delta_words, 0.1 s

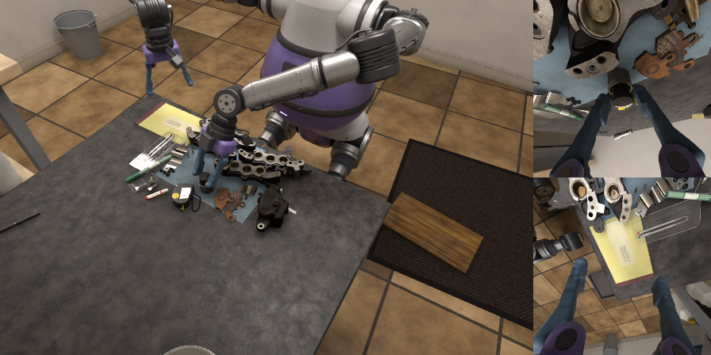R -264 594 837, 0 100 0, -91 0 -41, 100. L -146 687 584, -36 87 -35, 69 0 -72, 38. Camera 740, 1 76 65, 100 -2 0

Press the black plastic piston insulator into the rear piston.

R up 1 L up 1 tipaway 0 open 5
